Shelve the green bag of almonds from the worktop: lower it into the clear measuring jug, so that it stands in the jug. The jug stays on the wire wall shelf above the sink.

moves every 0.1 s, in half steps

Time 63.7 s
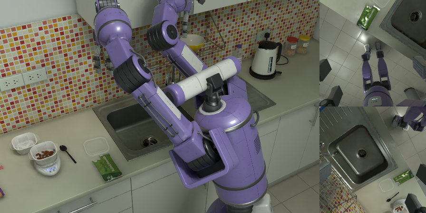C537 R524686642500600500472500404128e501655568 L450692578500600500528500596128e476655501

hold
R510500501500504498500
R524502502500510494492
R543504507499516490500
R559504509499520486491e496502524
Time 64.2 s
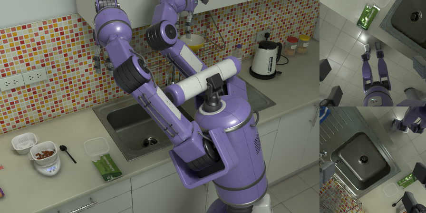C537 R529686643504600500465501406120e500656570 L450692577500600500528500596128e476655501

R577504510498528480500e496502530
R591506507498536476500e491506541
R594504501498538474500e489510545
R594502497498538474500e488514547
R585500489498538472500e486518547
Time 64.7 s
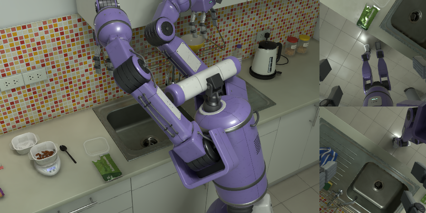C537 R556687644526596492435511425116e498658581 L450692578500600500528500596128e476656501

R577496478498538472500e481522542
R568494471498538472500e479526538
R559492465498538472500e479528538
R553492462498538470500e477532538
R549490458498538470500e477534536
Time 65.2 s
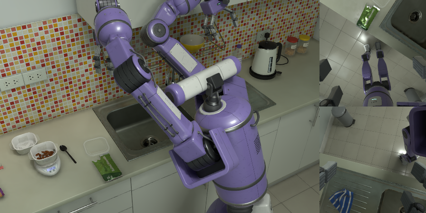C537 R573685635544587477418529452116e493664591 L450692578500600500528500596128e476655501

R540488453498538472500
R532486445498538472500
R526486442498538472500
R519484440498538472500e480540532
R513484439498538472500e484538531
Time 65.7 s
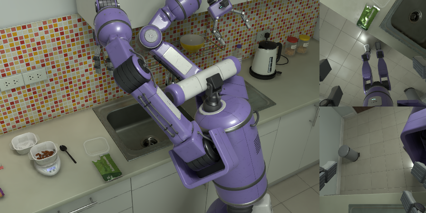C537 R581681619554574459416551482116e488674601 L450692578500600500528500596128e476655501

R507484435498538474500e485542535
R499482434498538474500e485544535
R491484433500540474500e487544535
R485484433500540474500e493540535
R479484431500540476500e491544535
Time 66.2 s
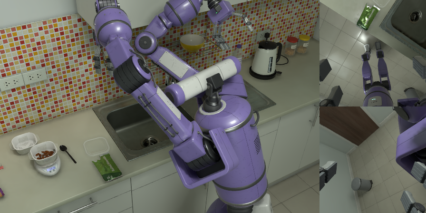C537 R579676600551561439430570512116e484686610 L450692578500600500528500596128e476656501

R470484430500540476500e495542535
R464486431500540476500e497542534
R457488431500540476500e501540534
R447492432500542478500e501542534
R439494433502542478500e502540532
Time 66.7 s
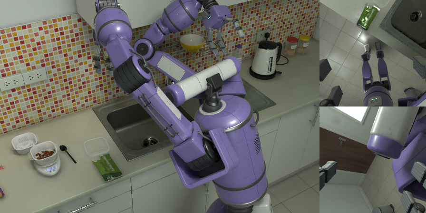C537 R567673581536552423456583535116e483697619 L450692578500600500528500596128e476656501

R433496435502540478500e502540528
R425500436504542480500e500540526
R417506438504542480500e504540526
R409514441504542480500e502544524
R401522444506542479500e502546522
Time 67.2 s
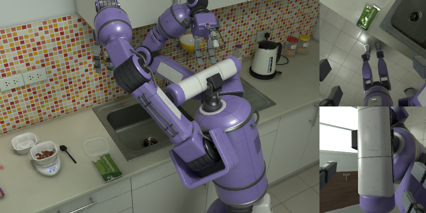C537 R544675563515551415491586550116e484708625 L450692578500600500528500596128e476655501

R393534446509542481500e502550520
R392544448509540483500e501550516
R394556454511538483500e499554514
R396564458513536483500e514552531
R399570462513534487500e527548542
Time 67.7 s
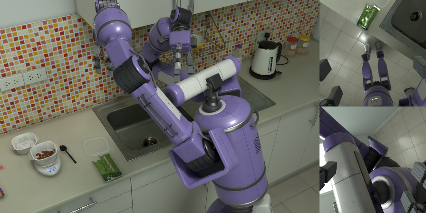C537 R515689550495559419525579556116e484722630 L450692577500600500528500596128e476656501

R403580467513532489500e520548527
R408588473513530487500e509554511
R410594479515526489500e520548525
R413598487515524491500e531542536
R417598494515524491500
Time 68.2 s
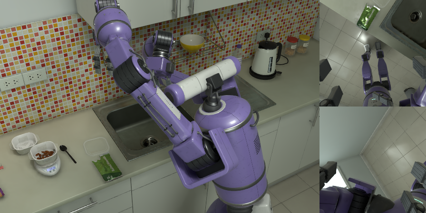C537 R490715544484571431548567558116e490736637 L450692578500600500528500596128e476655501

R420602500515522489500
R420604504515520491500
R423606510515520491500e514554503
R427606518517520491500e516552503
R430606526517518491500e518546505
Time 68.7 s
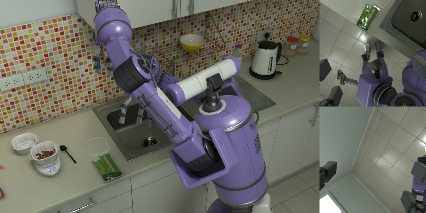C537 R469744546481582446564552556116e494750639 L450692578500600500528500596128e476655501

R432604531517516491500e521542506
R433606537519514490500e525516518
R433604541519514492500e524502522
R435604547519514490500e517512513
R438604555519514490500
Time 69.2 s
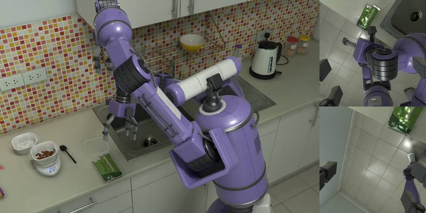C537 R453771556484591462575537555116e500757643 L450692578500600500528500596128e476656501

R439598561521512490500
R443600563523510488500
R445598564523510488500
R447596568523512490500
R450594574523510490500
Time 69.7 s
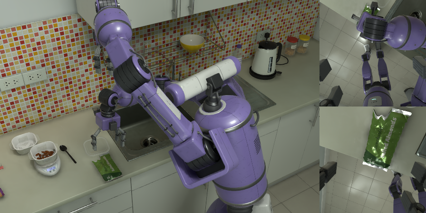C537 R436801576492599485584515552116e500761641 L450692578500600500528500596128e476655501

R452594578523510488500
R459588569521508488500
R470580554517506493500
R481574534512504497500
R491568513
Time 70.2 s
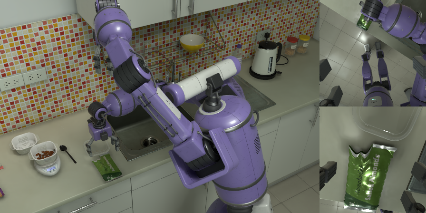C537 R427824591501600500588500548116e498765637 L450692578500600500528500596128e476655501

R498556502
R500542498
R500524498
R498508498
hold
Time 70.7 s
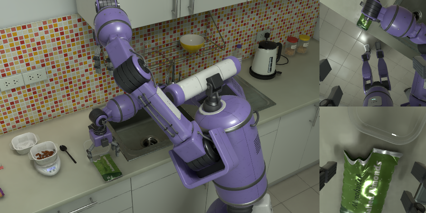C537 R427832590500600500588500548116e499769635 L450692578500600500528500596128e476655501

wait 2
R500502500
R498504498
R498508496
R498508494
R498508496
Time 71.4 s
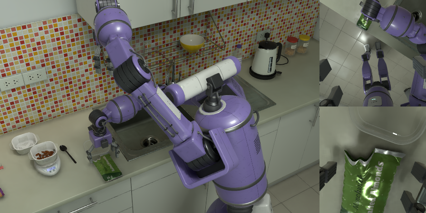C537 R427833590500600500588500548116e498770634 L450692578500600500528500596128e476655501

R496508496502502500500
R496508496
R498506494
R498508496
R498510498
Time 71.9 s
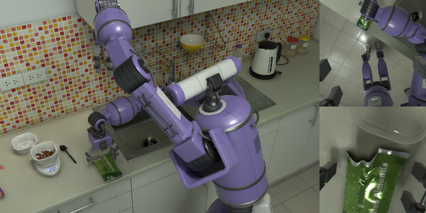C537 R426835589500600501588500547116e497770633 L450692578500600500528500596128e476655501

R500510500
R500508500
R500510500
R500510500
R500510502
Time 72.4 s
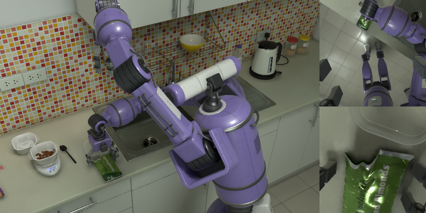C537 R426838588500600501588500547116e498772632 L450692578500600500528500596128e476655501

R500510502
R502510500
R500510498
hold
R500500500
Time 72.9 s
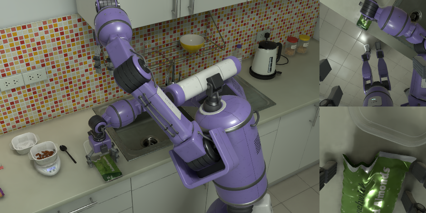C537 R426840589500600501588500547117e498772632 L450692578500600500528500596128e476655501

hold
hold
hold
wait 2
R500494498500500500490
R500488498500500500490
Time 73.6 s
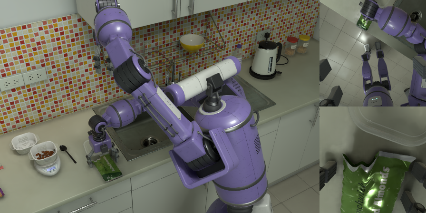C537 R426839589500600500588500547116e498772632 L450692578500600500528500596128e476656501

R498486500500500500460
R500490502500500500460
R500492502500500500460
R500494500500500498460
R500494500500500498460
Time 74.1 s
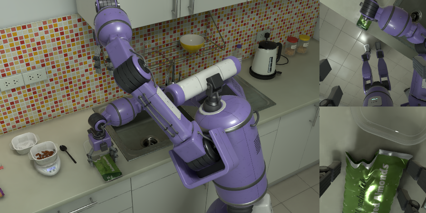C537 R426836589500600500588500547101e498771632 L450692578500600500528500596128e476655501

R500498500500500500460
R500498500500500500460
R500500500500500500490
R500500500500500500490
R500502500500500500490
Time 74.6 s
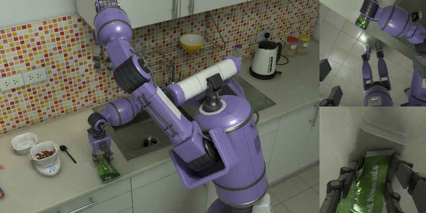C537 R426836589500600500588500547056e497771632 L450692578500600500528500596128e476655501

R500500500500500500490
R500500500500500500490
R500500500500500500490
hold
R500500500500500500490
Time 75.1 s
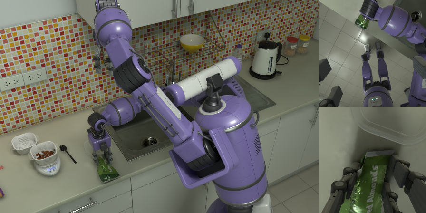C537 R426836589500600500588500548047e497771632 L450692578500600500528500596128e476655501

R500500500500500500490
R500500500500500500490
R500500500500500500490
R500500500500500500490
R500500500500500500490
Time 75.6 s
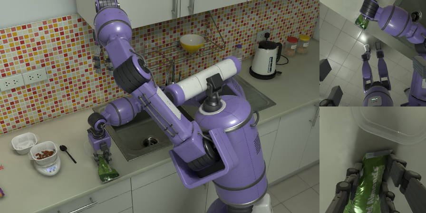C537 R426836589500600500588500548036e497771632 L450692578500600500528500596128e476655501

R500500500500500500490
R500500500500500500490
R500500500500500500490
R500500500500500500490
R500500500500500500490
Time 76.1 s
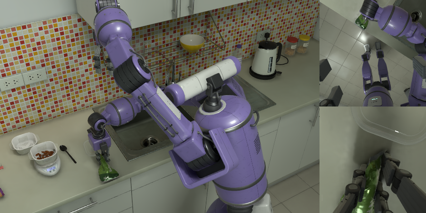C537 R426836589500600500588500548017e497771632 L450692578500600500528500596128e476655501

R500500500500500500491
R500500500500500500492
R500500500500500500492
R500500500500500500494
hold
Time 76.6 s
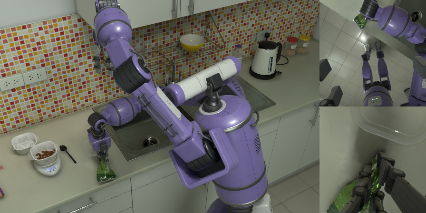C537 R426836589500600500588500548004e497771632 L450692578500600500528500596128e476655501

R500500500500500500497
hold
R500500500500500500506
R500498500
R500486500
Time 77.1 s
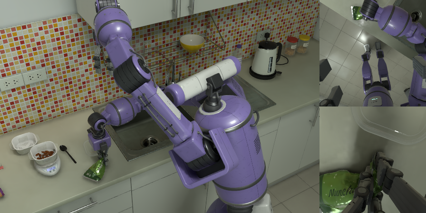C537 R426836589500600500588500548002e497771633 L450692578500600500528500596128e476655501

R500470502
R500450504500498502500
R501436508498498504500
R501418518497494508500
R504408528495490510500
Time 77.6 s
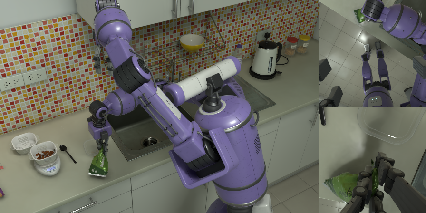C537 R426818592495600499586505551002e499764638 L450692578500600500528500596128e476656501

R505402536493488515500
R505404540493486519500
R507406542494484523500
R510410545492484525500
R512412549492482527500
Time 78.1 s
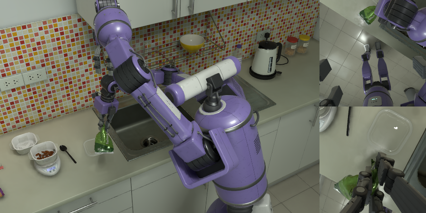C537 R428792603475596490575526561002e511753652 L450692578500600500528500596128e476656501

R516412551492482527500
R516416551494484529500
R516422551496484530500
R516426551500484532500
R514430551502484532500
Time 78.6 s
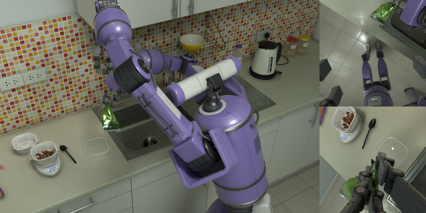C537 R433769618450585482553546571002e533743664 L450692578500600500528500596128e476656501

R512436551504486532500
R512440551506488532500
R510442549511488533500
R508446548513490533500
R508450546514492531500
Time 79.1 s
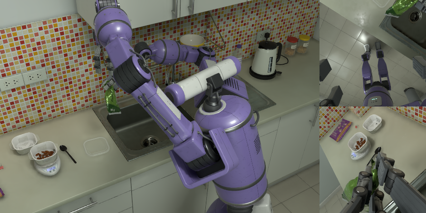C537 R436753631428567482529552581002e555735668 L450692578500600500528500596128e476656501

R506454546516492531500e560486501
R506458546518492529500
R505462544520494529500
R509464543520498531500
R513468541520498529500
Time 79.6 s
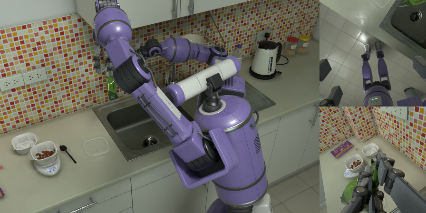C537 R438742644412547489510541591002e570735668 L450692578500600500528500596128e476656501

R517468541522500528500
R521468542522502528500
R525470542522502528500
R529470540522504528500
R535474537522506528500
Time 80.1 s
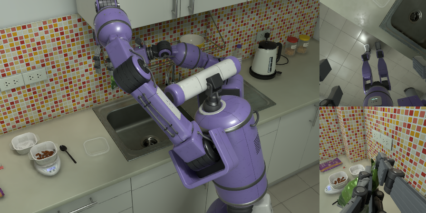C537 R444733654403526497503524597002e581750665 L450692578500600500528500596128e476656501

R541474537522508528500
R543474537520510527500
R543476537520510527500
R545478537522510526500
R547476534522512526500
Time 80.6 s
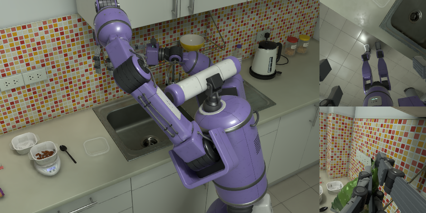C537 R458726665401497510509502600002e592767657 L450692578500600500528500596128e476656501

R547476532520514527500e527554464
R549480532520516527500e525554462
R550480530520516525500e519556460
R550480528520516525500e513558459
R550478526520516527500e507554457
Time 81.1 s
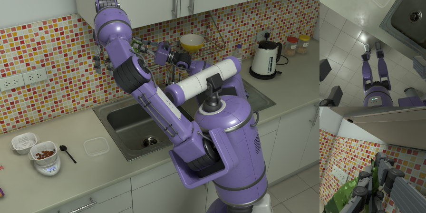C537 R472719674407470521526487596002e599782647 L450692578500600500528500596128e476656501

R550480526518518527500e503554458
R550480524518520525500e497554458
R550482522518520525500e489554457
R552482522518520525500e485552457
R552482520518520525500
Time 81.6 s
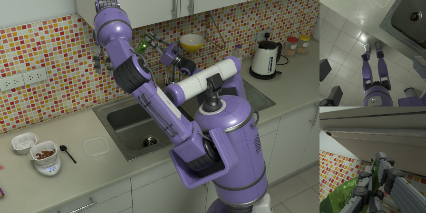C537 R485715679420447529545479587002e598796635 L450692578500600500528500596128e476655501

R552482518518520525500
R550482518516522523500
R549484516516522523500
R547484514516522523500e474530474
R543486513514520521500e476522480
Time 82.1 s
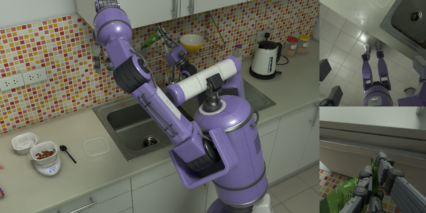C537 R500710684443425533568479570002e591806626 L450692578500600500528500596128e476656501

R535490511511516517500
R525492506509512513500
R518494505505508510500
R510496503502504506500
hold
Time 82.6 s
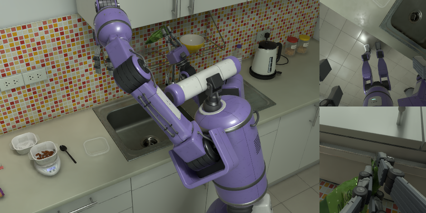C537 R506708686453418533575482563002e587809623 L450692578500600500528500596128e476655501

hold
hold
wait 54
R496500500
R483500509504506498500
R465502519506510496500e478492522
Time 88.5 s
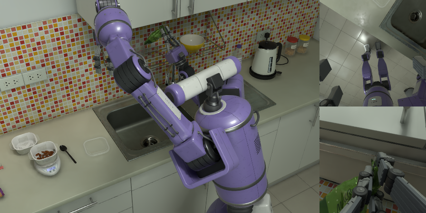C537 R503708687453418533577480561002e586809624 L450692577500600500528500596128e476655501

R448504530508514493500e466486533
R435506541507514491500
R431504543501508492500
R435504543495504490500
R441508539488502481500
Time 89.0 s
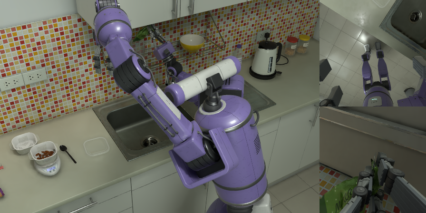C537 R486709699449422535580472554002e574805633 L450692578500600500528500596128e476655501

R445514536482500471500
R454514532478500470500
R460516529478500470500
R464516525477498468500e458498505
R468516523477500468500e457494509
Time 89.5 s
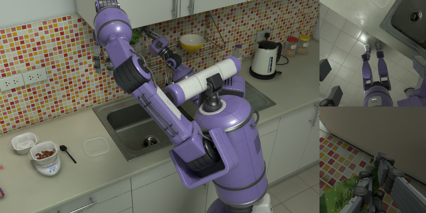C537 R474713707429448548569461561002e565803636 L450692578500600500528500596128e476655501

R471520518478500470500e465488513
R473524520480500469500
R475526518480500469500
R475528518478500470500
R475530518478500470500
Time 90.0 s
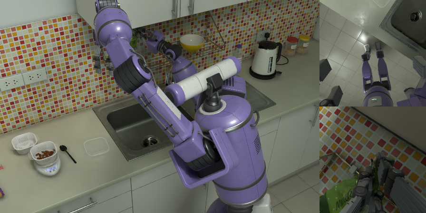C537 R466720712419481555557456569002e558798642 L450692578500600500528500596128e476655501

R475532516480500469500
R477536516480500469500e511450543
R479536516480500469500
R485532509479500468500
R488528505480500469500
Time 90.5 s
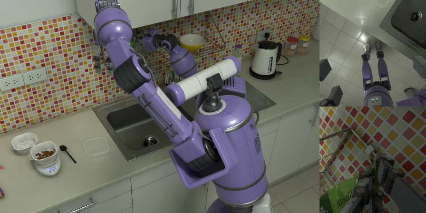C537 R461730716419517556544456578002e559785653 L450692578500600500528500596128e476656501

R490524503482500473500
R492518501486500479500
R494512500489500485500
R498510500491500489500
hold
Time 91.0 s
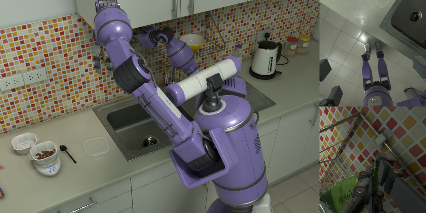C537 R459734716423536553538458583002e558775659 L450692578500600500528500596128e476656501

R500500500500500498500
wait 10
R500500500500500500528
hold
hold
hold
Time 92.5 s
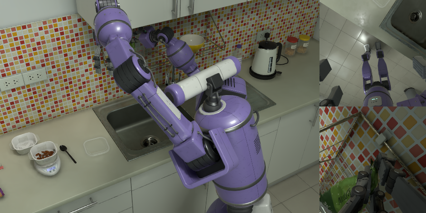C537 R459734716423536553537458583011e558774659 L450692578500600500528500596128e476656501

hold
hold
R504498498500500502506
R511490491505500508500
R523480484509498513511
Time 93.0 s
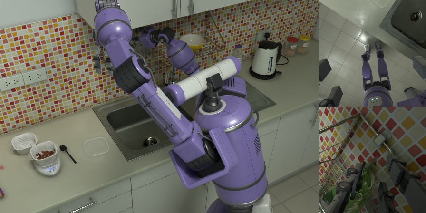C537 R460734716423534553538458582036e559776658 L450692578500600500528500596128e476656501

R538472475514498521500
R550470468518500525513
R559474465518500525500e533564457
R567478461514500523500
R574490452509500515500
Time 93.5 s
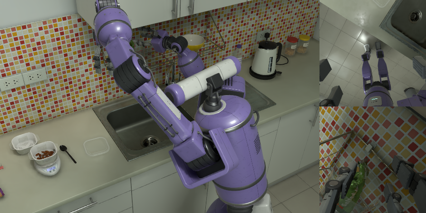C537 R475726706418508556547456576057e568790649 L450692578500600500528500596128e476656501

R578498448507500508500
R580498446504500506500
R571498452502500504500
R553502462502500504500
R534502475
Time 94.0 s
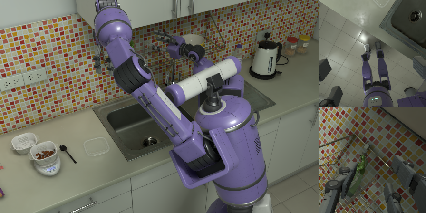C537 R494725693418501557550455574057e581799639 L450692577500600500528500596128e476656501

hold
R502500500500498500500
hold
hold
hold
